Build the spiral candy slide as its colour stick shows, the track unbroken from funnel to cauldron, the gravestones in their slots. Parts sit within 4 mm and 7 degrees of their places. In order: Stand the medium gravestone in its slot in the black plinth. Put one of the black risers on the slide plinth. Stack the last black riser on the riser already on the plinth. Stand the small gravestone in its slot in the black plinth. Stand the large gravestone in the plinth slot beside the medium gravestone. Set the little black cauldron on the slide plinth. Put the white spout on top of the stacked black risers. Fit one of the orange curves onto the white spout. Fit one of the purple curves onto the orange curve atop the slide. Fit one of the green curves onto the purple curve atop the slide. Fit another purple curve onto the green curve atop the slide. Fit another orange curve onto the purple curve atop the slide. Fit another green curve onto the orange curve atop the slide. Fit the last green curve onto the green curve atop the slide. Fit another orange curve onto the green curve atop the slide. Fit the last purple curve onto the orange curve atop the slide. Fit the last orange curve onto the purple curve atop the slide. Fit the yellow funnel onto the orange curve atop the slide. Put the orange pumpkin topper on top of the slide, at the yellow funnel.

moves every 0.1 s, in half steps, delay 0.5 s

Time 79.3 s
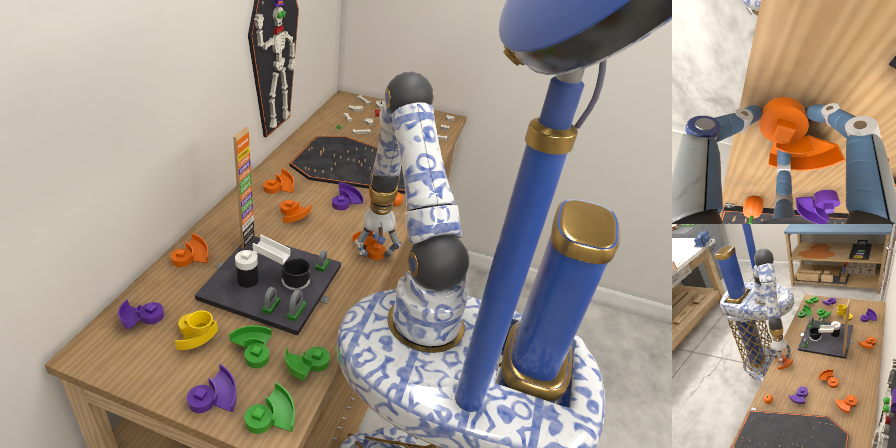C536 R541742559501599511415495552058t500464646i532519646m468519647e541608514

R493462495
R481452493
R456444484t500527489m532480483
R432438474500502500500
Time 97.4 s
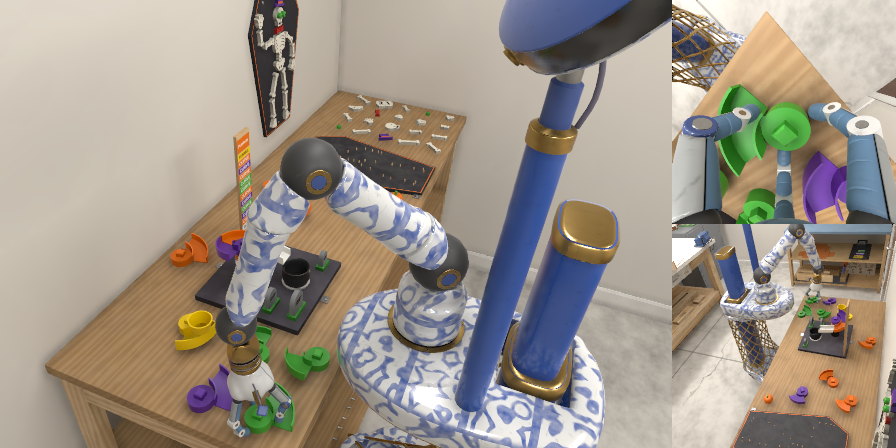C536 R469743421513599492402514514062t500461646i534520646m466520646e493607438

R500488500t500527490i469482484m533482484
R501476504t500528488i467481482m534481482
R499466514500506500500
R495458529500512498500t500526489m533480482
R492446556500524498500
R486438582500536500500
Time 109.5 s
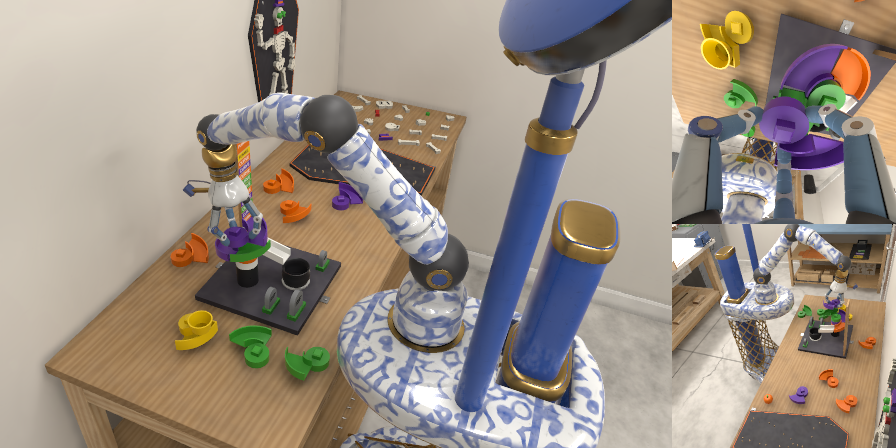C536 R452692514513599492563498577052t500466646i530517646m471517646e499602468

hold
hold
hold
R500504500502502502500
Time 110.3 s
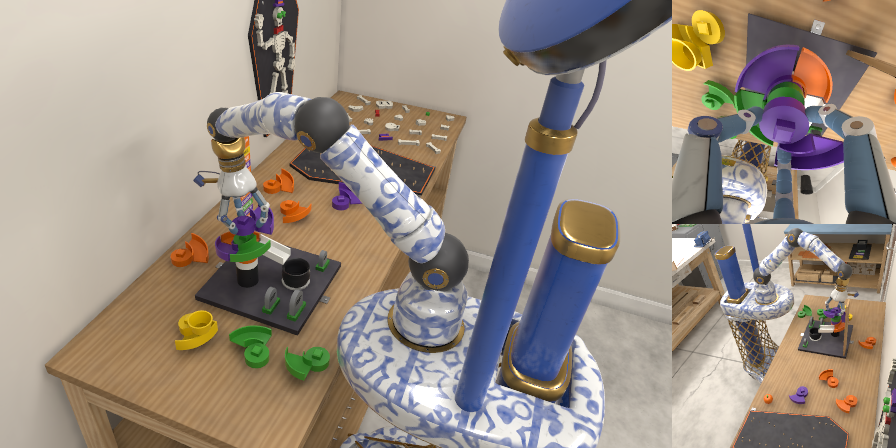C536 R453696523513599493563498577052t500466646i530517646m471517646e497605472

R500514500
R500514500
R500514500
R500514500
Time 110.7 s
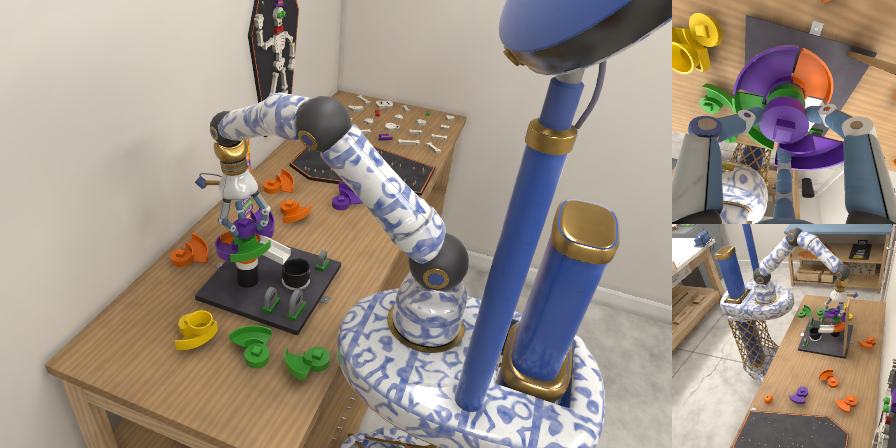C536 R454698523511599494565498576052t500466646i530517646m471517646e498604471

R500512500
R500508500
R500504500
hold
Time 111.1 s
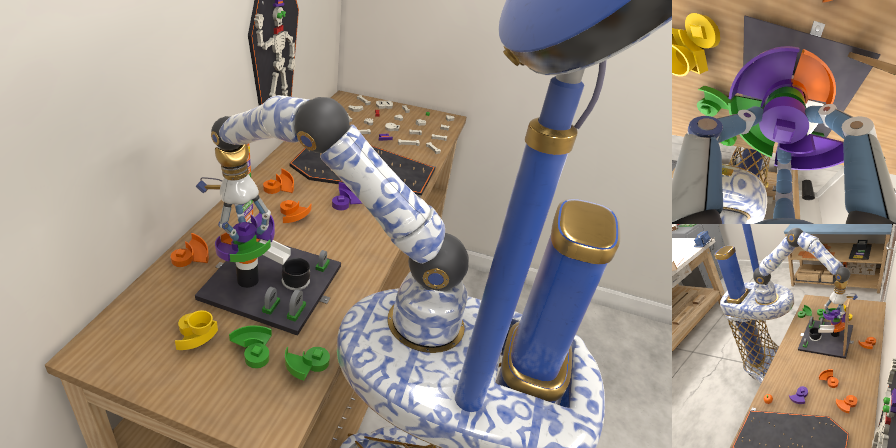C536 R454701523510599494564498576052t500466646i530517646m471517646e497605472

hold
Rt500514496i482489493m517489494
R500500500t500499500i499500500m501500500
Ri501500500m499500500
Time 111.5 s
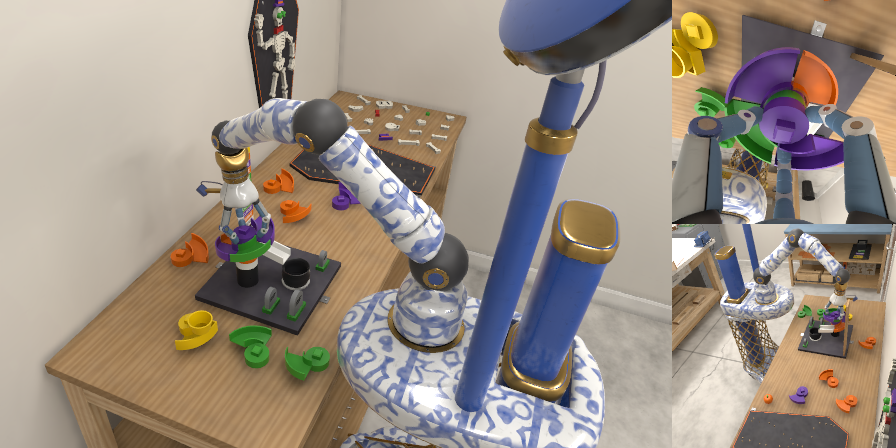C536 R453703523510599494564498577054t500465646i531518646m470518646e496606472

Rt500499500i501501500m499501500
Rt500499500i501501500m499501500
Rt500498500i502501500m499501500
Rt500491500i507504500m493504500
R500496500
R500484500
R498472502i502501500m497501500
R495456505502502500500
R490446510504504501500
R472452527507506507500
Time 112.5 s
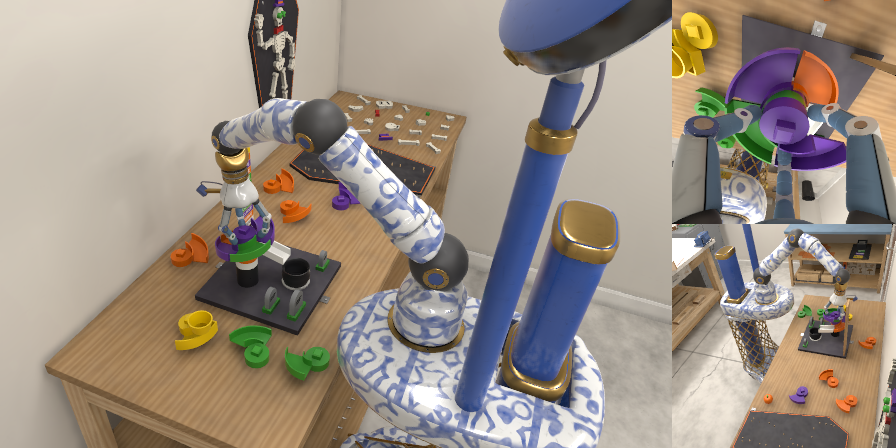C536 R453703523510599494564498577062t500461646i534520646m467520646e497606472

R454468547512510510500
R438496564515516514500
R428520574517518517500
R425544577519518517500
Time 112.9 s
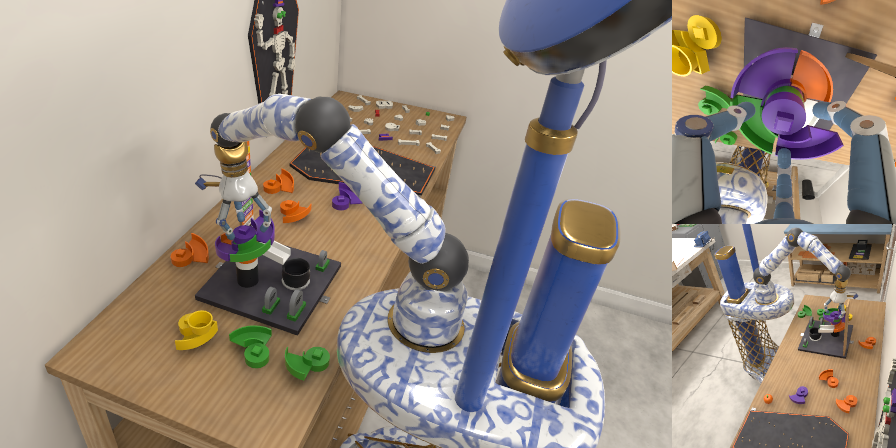C536 R453695524510599495565497576074t500455646i539523646m461523646e499603471

R428562574517518517500
R435576567515516518500
R446588559515514518500
R457594544513510514500
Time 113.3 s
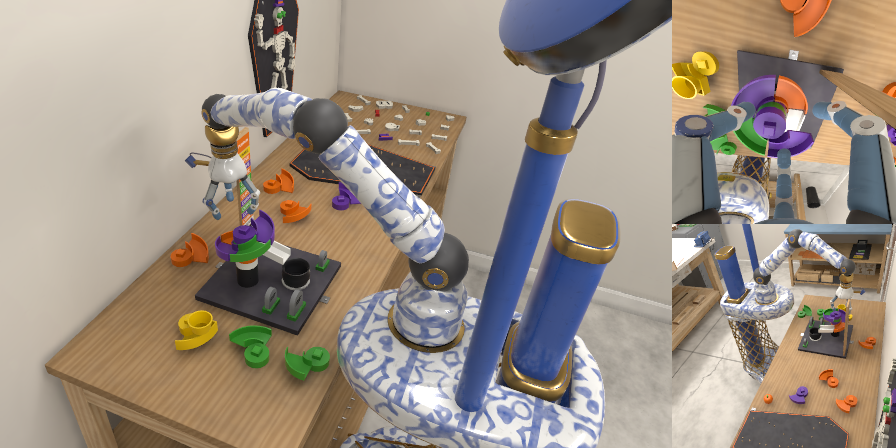C536 R443690533503600502571496570074t500455646i539523646m461523646e496607474

R469590530508506511500
R481580520505504507500
R492564510
R496544503
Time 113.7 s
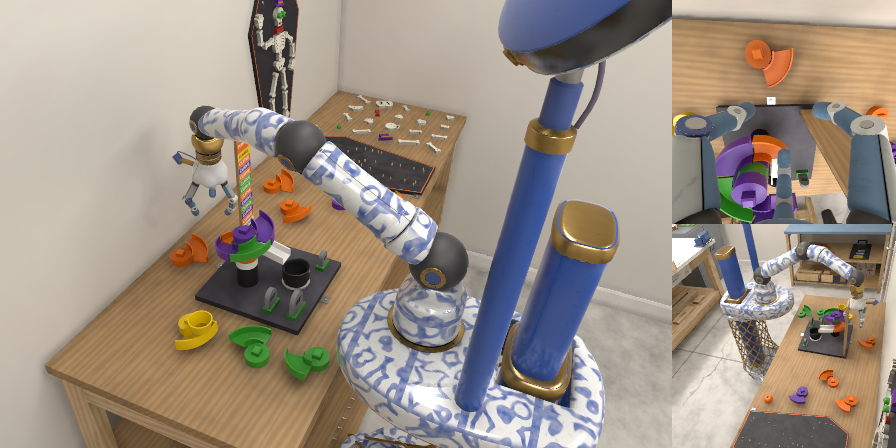C536 R426705551492598516581497559074t500455646i539523646m461523646e486627484

R500526500
R502512500500500502500
hold
hold
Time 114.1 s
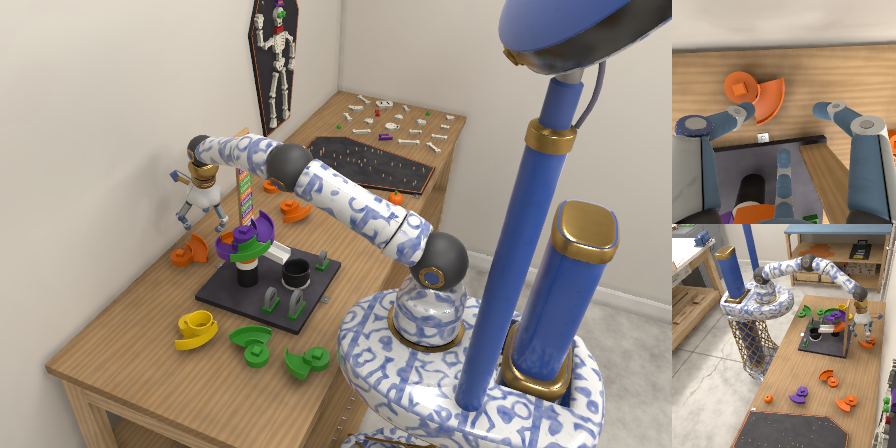C536 R420722557487597521583499555074t500455646i539523646m461523646e483637487

hold
R500500500t500504500i496497500m504498500
R500504500
R500508500t500504500i496497500m504497500
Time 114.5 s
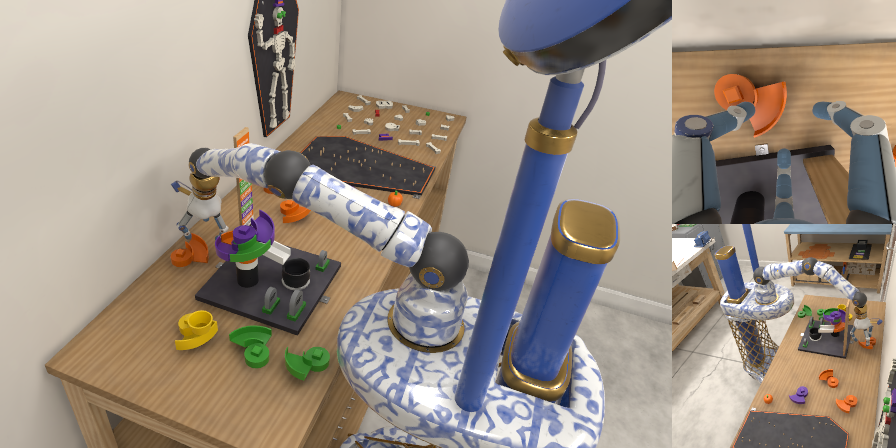C536 R420729558486597521584500555074t500455646i539523646m461523646e482640488

R502510500502500500500t500504500i496498500m504498500
R502512500t500504500i496498500m504498500
R502514500t500504500i496498500m504498500
R502518500t500504500i496498500m504498500
R502518500t500504500i496498500m504498500
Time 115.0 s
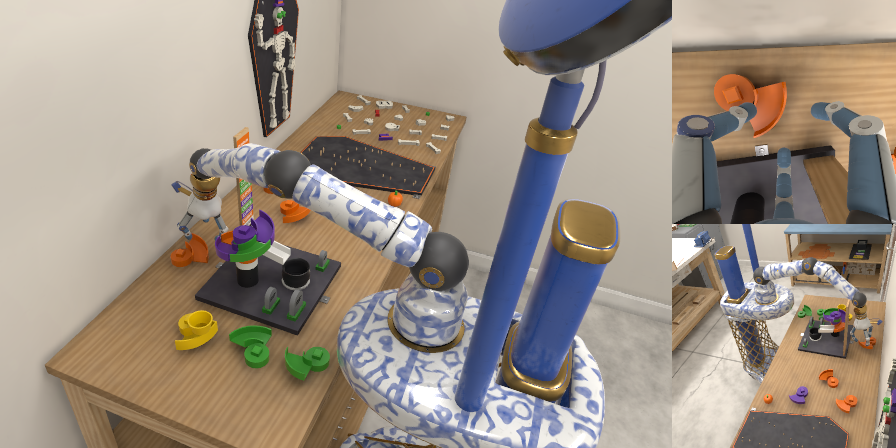C536 R420729558486597521584500555067t500458646i536520646m464521646e482641488

R502518500t500504500i496498500m504498500
R500518500500500502500t500504500i496498500m503498500
R500518500i496498500m503498500
R500516498t500504500i496498500m503498500
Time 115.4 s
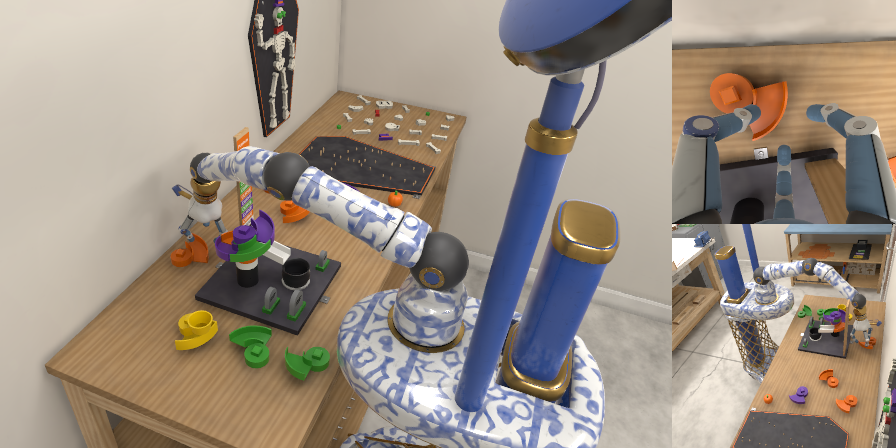C536 R420732558486596522584499555058t500463646i531518646m468519646e481642488

R500514498i496497500m503498500
R500510500t500503500i496497500m503498500
R500506500t500503500i496497500m503498500
R500504500t500503500i496498500m503498500
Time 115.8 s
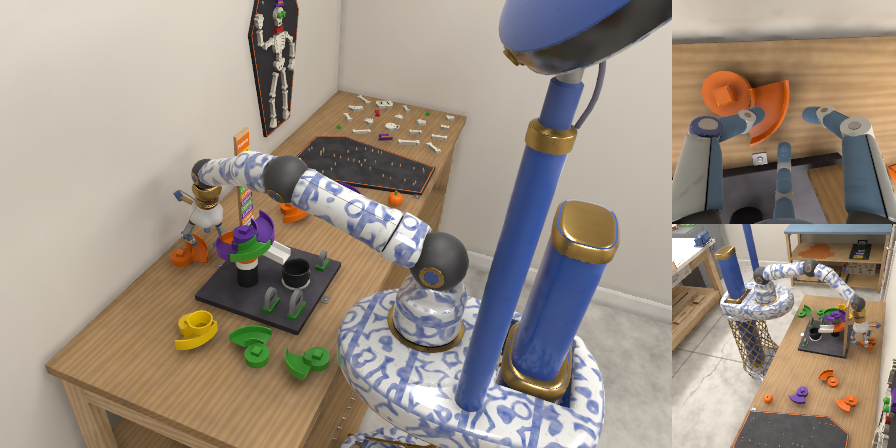C536 R421736558485596522584500555047t500468646i527516646m472516646e481644488

Rt500503500i496498500m503498500
Rt500503500i496498500m503498500
R500500500t500503500i496498500m503498500
Rt500503501i496498500m503498501
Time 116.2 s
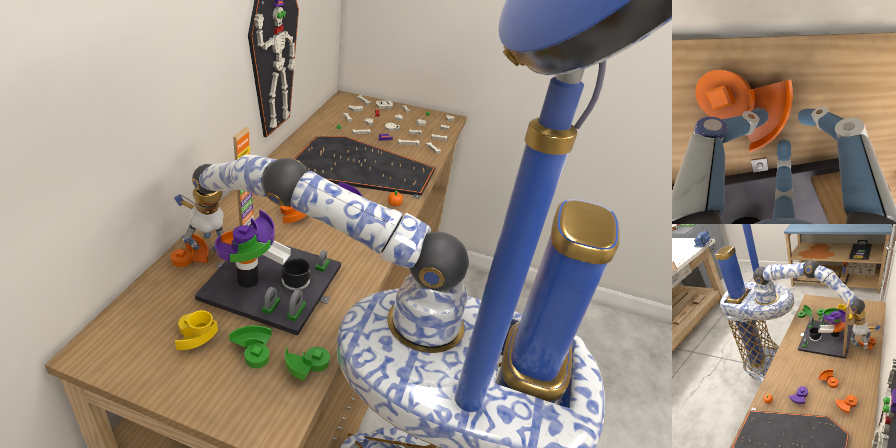C536 R421739557485596522584500555040t500471646i523513646m475514646e481645489

Rt500503501i496498500m503498501
Rt500504500i496497500m504498500
Rt500505500i496497500m505497500
Rt500505500i496497500m505497500
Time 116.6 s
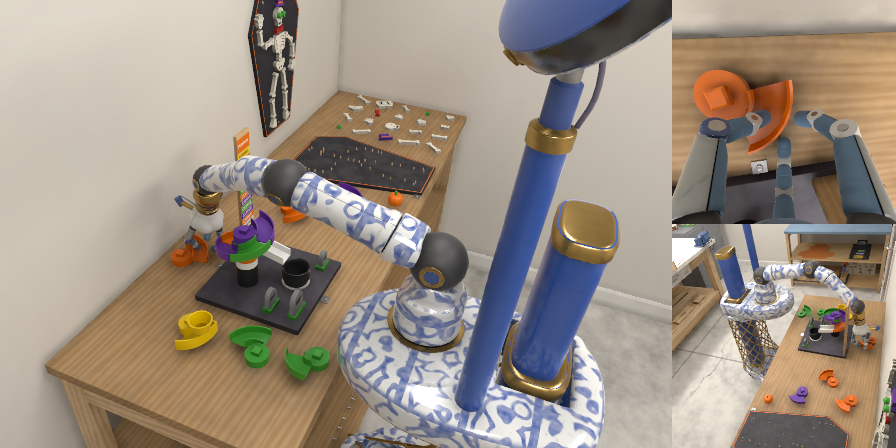C536 R421740557485596522584500555030t500476646i518510647m479512646e481646489

Rt500505500i495498500m505497500
Rt500505500i495498500m505497500
Rt500505500i495497500m505497500
Rt500505500i495497500m505497500
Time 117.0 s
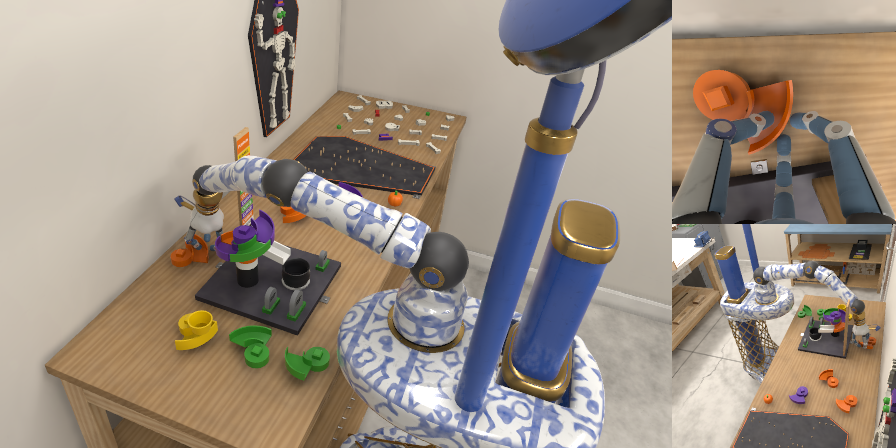C536 R421740557485596522584500555021t500480647i513508647m483510647e481646489

Rt500505500m506497500
R500498500t500500499i499499499m506497499
R500488500t500510494i486491490m513492491
R500472500t500520488i474485479m524486480
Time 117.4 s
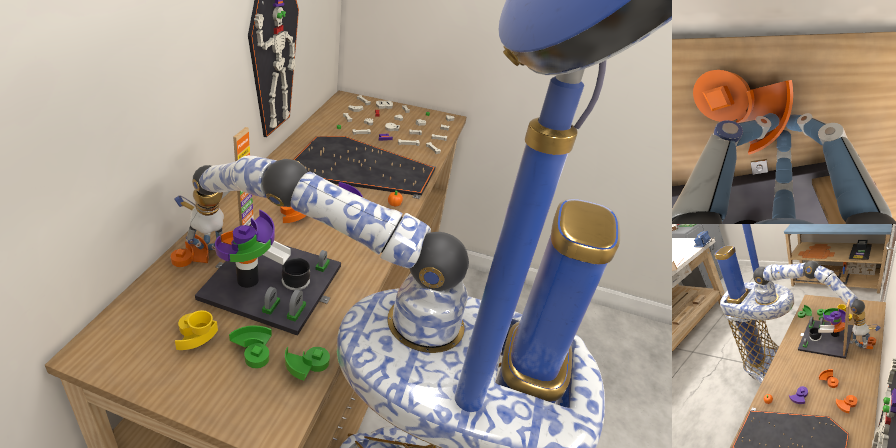C536 R421740557485596522584500555010t500485647i509505647m488507647e481646489

R501450494500496500500t500527482i467482469m531482470
R501430486500490500500m530483471
R501412473500482500500i470482472m528483473
R503404461500472498500t500525483e519424468
